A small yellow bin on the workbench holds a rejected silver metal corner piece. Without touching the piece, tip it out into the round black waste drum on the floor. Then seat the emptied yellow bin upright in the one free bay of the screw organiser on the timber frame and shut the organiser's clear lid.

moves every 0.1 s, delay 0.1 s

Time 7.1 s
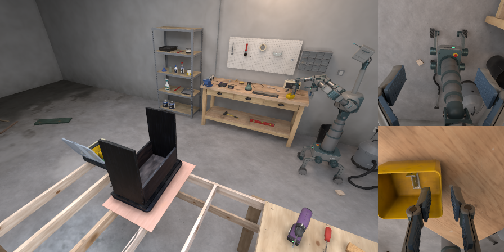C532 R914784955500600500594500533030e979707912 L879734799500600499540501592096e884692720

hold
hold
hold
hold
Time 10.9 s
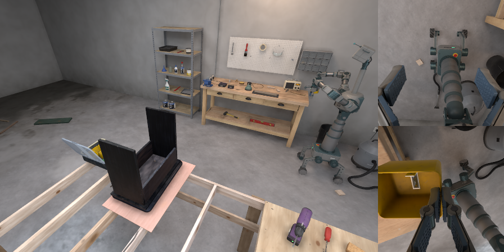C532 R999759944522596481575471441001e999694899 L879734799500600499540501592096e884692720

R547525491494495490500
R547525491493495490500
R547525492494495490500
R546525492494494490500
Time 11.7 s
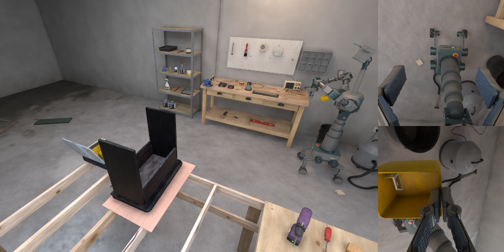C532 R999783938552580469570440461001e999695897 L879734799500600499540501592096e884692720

R546525492495494489500
R546524493496494489500
R546525493496495490500
R546525493496495490500
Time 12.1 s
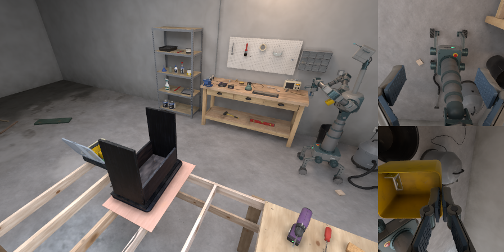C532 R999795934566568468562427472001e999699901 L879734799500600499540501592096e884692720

R546525493496494489500
R546525492496494489500
R546525493497494489500
R545525493497494489500
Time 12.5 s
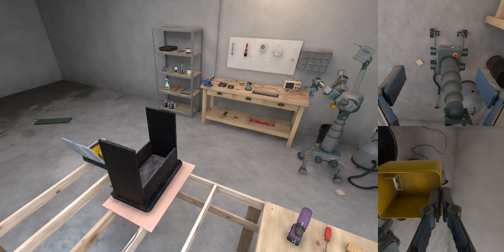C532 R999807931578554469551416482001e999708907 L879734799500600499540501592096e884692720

R545525493497495489500
R545525493497494489500
R545524493497493487500
R542522494497491485500
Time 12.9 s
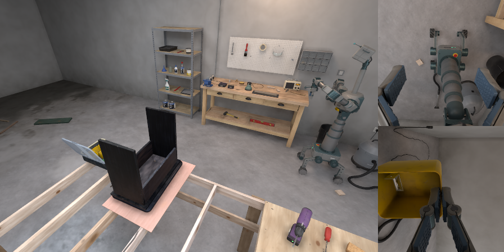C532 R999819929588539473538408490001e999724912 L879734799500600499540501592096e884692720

R532516495497488483500
R522510497498486481500
R513504498499484480500
R506500499499484480500
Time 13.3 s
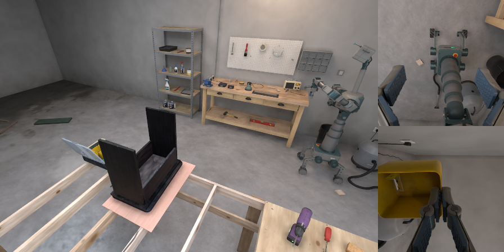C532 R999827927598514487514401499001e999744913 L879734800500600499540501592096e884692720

R502497500500484480500
R500497500501485480500
R499497501503485481500
R499497500504485481500e495539486
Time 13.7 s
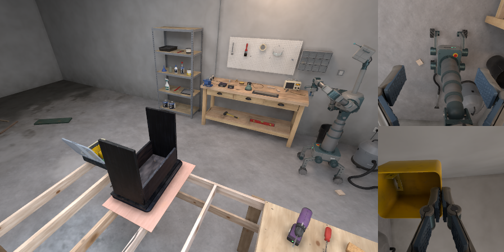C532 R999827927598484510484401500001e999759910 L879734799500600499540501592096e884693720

R500496500504485482500
R499497500505485482500
R499497499507485482500
R499497499507485483500
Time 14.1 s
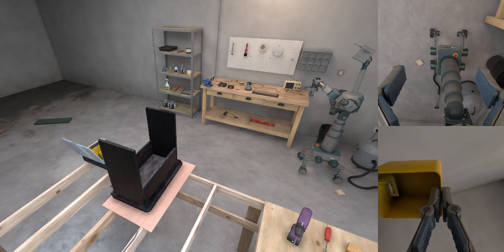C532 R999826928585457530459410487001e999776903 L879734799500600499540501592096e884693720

R499497499506487486500
R499498499505490489500
R499498498503495494500
R500498498
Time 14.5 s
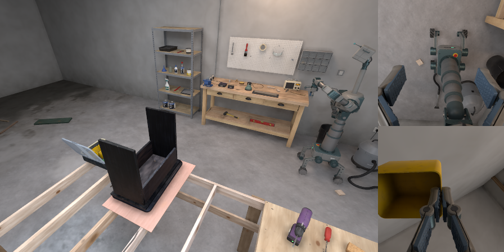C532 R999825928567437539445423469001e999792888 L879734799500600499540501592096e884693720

hold
hold
hold
R495494501498500504500
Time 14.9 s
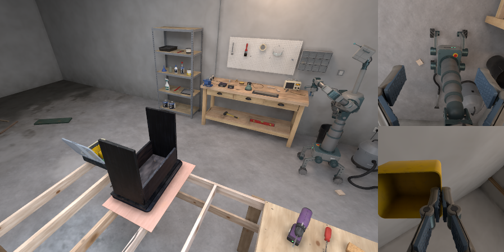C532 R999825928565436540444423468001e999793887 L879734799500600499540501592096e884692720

R489489502495500509500
R486486503495500511500
R482484503493500513500
R477481503490500517500
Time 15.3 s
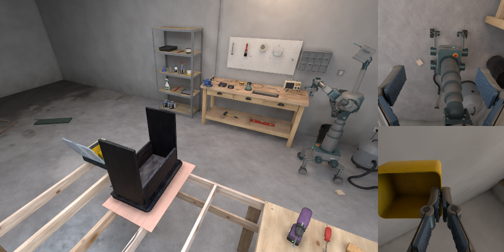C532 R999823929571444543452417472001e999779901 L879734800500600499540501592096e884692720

R473478502489501520500
R468475503487501523500
R462471504485500526500
R459469504484500527500
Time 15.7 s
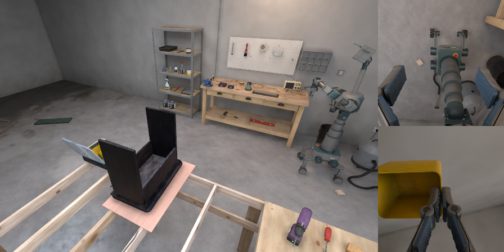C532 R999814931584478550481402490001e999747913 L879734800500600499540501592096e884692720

R458469504485500526500
R457469504486499525500e522425469
R456468505487499523500e521434463
R457468505488500521500e516446462
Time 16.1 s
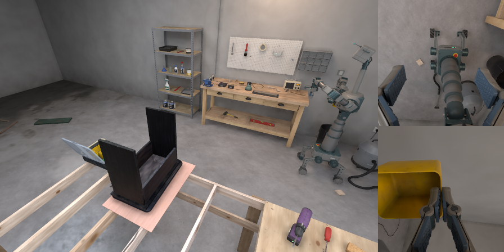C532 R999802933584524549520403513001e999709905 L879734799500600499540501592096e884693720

R457468504489500520500e512456463
R456468504490500518500e510465466
R456467504491500517500e508474471
R456468505491500517500e507481475
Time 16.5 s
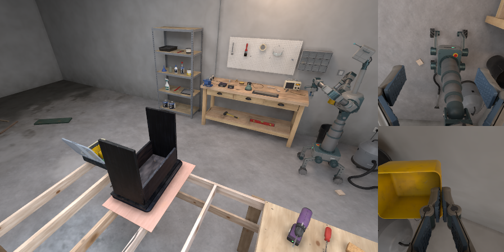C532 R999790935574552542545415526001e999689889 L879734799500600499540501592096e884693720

R457468505491500517500e507487480
R456468504492500516500e506493485
R456467504492500516500e506498491
R456467504491500517500e510508497
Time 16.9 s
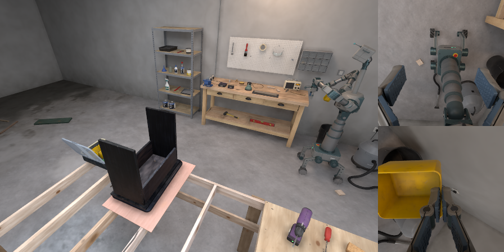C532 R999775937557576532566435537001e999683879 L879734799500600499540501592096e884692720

R456467504491501517500e513518505
R456468503492501517500e507519511
R456468503492500517500
R455467503491500516500
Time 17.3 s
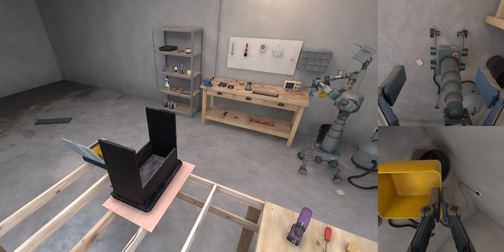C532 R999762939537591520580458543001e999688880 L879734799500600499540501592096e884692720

R455467503491501516500
R456468503492501517500
R459469503493500516500
R467474502494500513500
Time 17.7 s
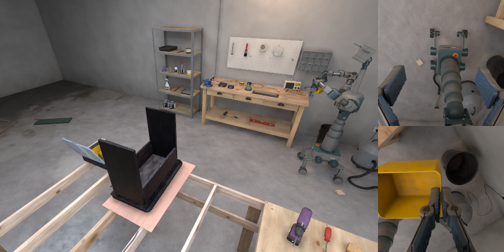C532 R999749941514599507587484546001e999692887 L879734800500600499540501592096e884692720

R476481501495500510500
R487489500
hold
hold
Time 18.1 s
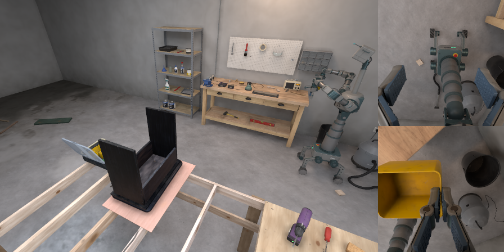C532 R991741942500600500588500547001e999695893 L879734800500600499540501592096e884692720

hold
hold
B503500501
B508500503
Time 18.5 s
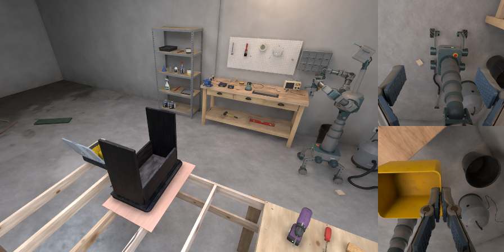C532 R991741942500600500588500547001e999695893 L879734799500600499540501592096e884692720

B512500505
B515500506
B519500508
B524500509
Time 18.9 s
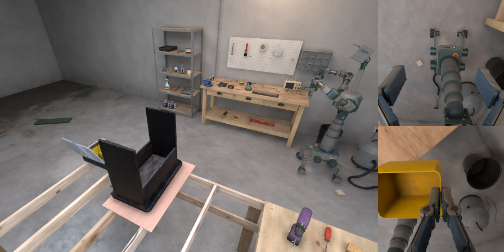C532 R985741944500600500588500548001e999695895 L874734800500600499538501592096e881693721

B528500511
B531500512
B534500514
B538500515
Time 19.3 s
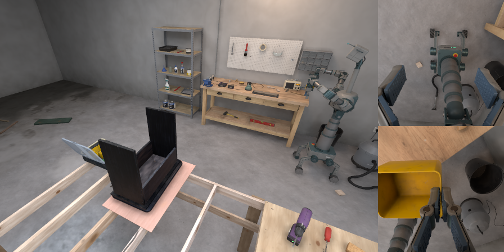C532 R969741949500600500586500551001e999695902 L863734801500600499535501594096e872692722

B542500517
B545500518
B548500519
B551500520
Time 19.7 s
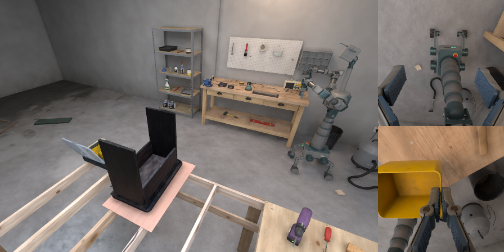C532 R943741954500600500583500555001e999694911 L845734801500600499531501595096e858692723

R501498498500500501500 B555500522
B557501523
B559501524
B562501525
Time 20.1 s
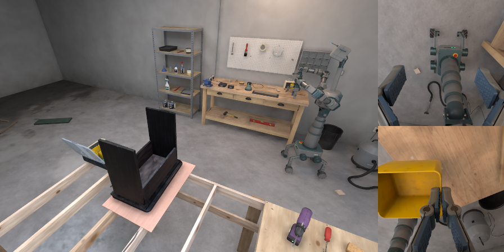C532 R910741960499600500580501561001e980695921 L822734801500600499524501597096e840693723

B564500526
B566500526
B568501527
R501498499 B570501528
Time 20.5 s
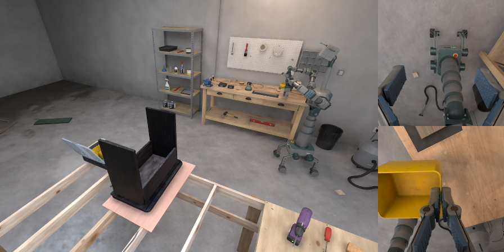C532 R870741963499600500575500567001e943695930 L794734798500600499516501599096e819693722

B571501528
B572501529
B573501529
B574501529
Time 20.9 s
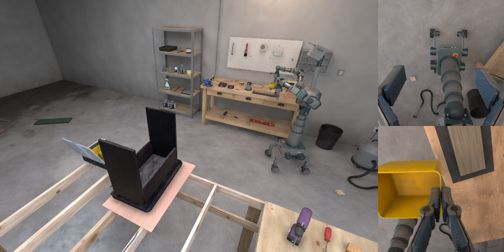C532 R825741964499600500568500573001e901695937 L764734792500600499508501600096e795693718

B575501530
B574501530
B575501530
B575501530
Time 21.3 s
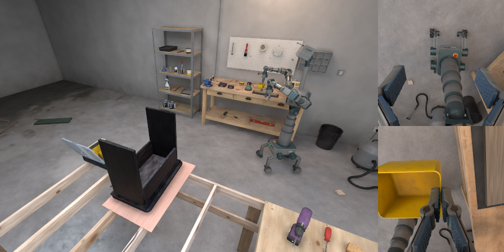C532 R778741960500600500562500579001e856695940 L733734783500600499499501600096e771693713

B574501530
B573501530
B573501529
B572501529
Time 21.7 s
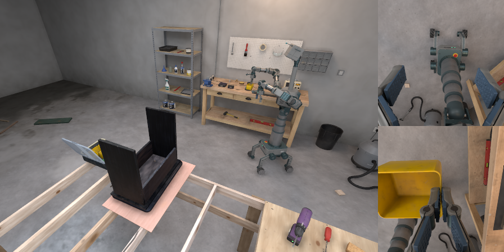C532 R731741952500600500554500584001e811695939 L703734772501600499489501599096e747693705

B571501528
B570501528
B568501527
B566501527
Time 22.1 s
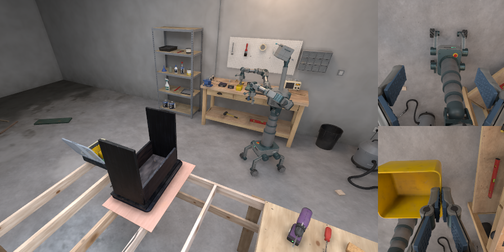C532 R688741940500600500546500589001e768695934 L675734758501600500481501598096e725693695

B564500526
B562500525
B560501523
B557501522
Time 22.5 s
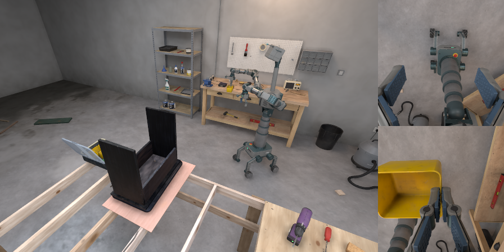C532 R649741926500600500539500592001e730695927 L652734744501600500473501596096e706692685

B554500522
B551500521
B548500519
B545500518
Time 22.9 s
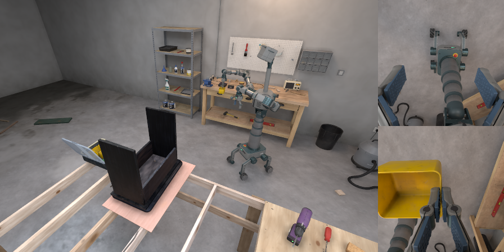C532 R617741911500600500533500594001e698695918 L632734730501600500467501594096e691692675

B542500517
B539500515
B535500514
B531500513
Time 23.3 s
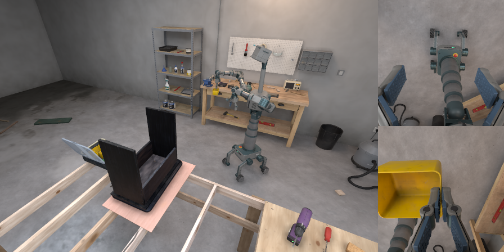C532 R594741899500600500528500596001e674695910 L618734718501600500462501592096e679692667

B527500511
B524500509
B520500508
B515500507
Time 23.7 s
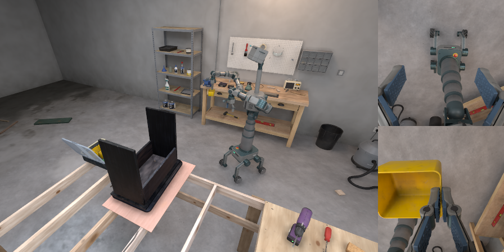C532 R578741890500600500525500597001e658695904 L609734710501600500459501591096e671692661

B511500505
B508500503
hold
B502498503
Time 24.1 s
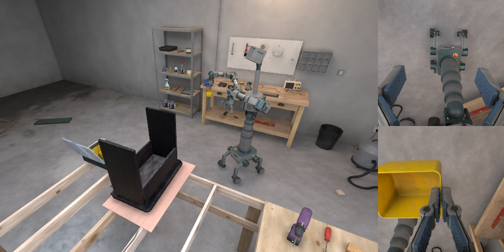C532 R572741886500600500523500597001e651695901 L605734707501600500457501590096e668692659

B504494510
B508488519
B512481528
B516476537
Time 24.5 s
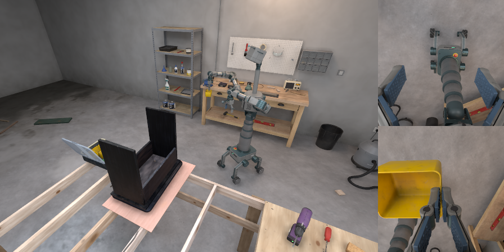C532 R566740883499600500520500598001e644695901 L605734705500600500454500589096e669692660

B520471545
B524467553
B527463560
B530460565
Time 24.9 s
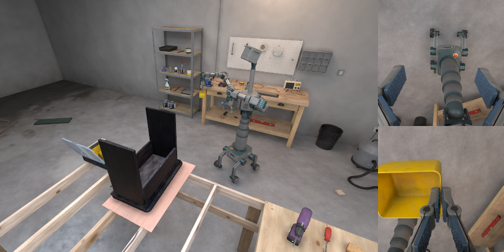C532 R539740872499600500507500600001e614695900 L602734701500600500443500582096e671692664

B532458570
B534456575
B536454577
B537452579
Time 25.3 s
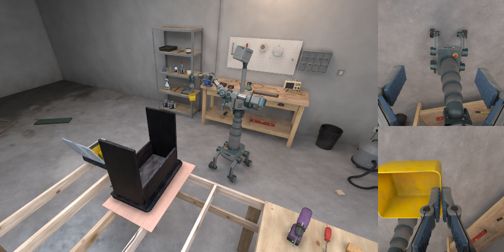C532 R501741847500600500485500599001e569695890 L598734693501600500427501568096e674692672

B537451580
B537451580
B537452579
B535454577
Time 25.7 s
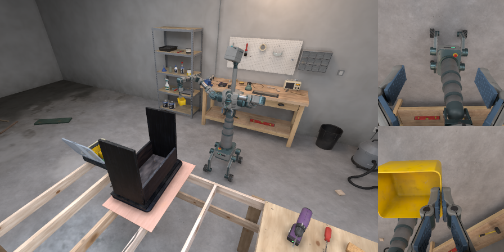C532 R465741809500600500462500592001e520695867 L597734683501600500412501548096e676692681

B533456573
B531458568
B529462563
B526466556
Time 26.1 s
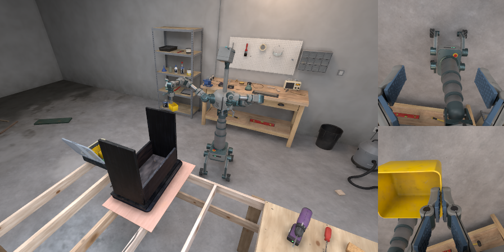C532 R441741767500600500442500581001e482694837 L597734674501600500404501527096e676693690

B522470549
B518474542
B514479534
B511484525
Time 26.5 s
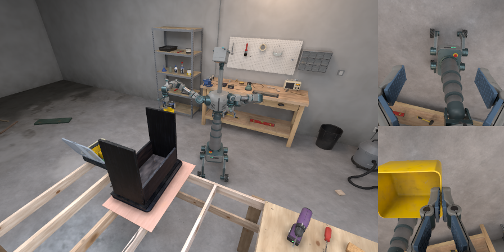C532 R430741735500600500430500571001e461694811 L599734668501600500401501512096e675693696

B507490516
hold
hold
hold
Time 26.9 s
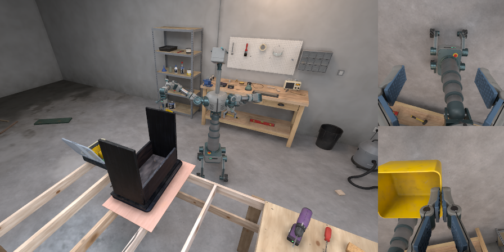C532 R427741724500600500426500568001e454694801 L600734666501600501400501507096e674693698

hold
hold
hold
hold
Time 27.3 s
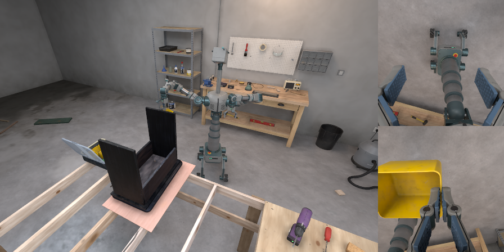C532 R429740725500600499426500568001e454695801 L601734666500600500400500507096e674693698

hold
hold
hold
hold
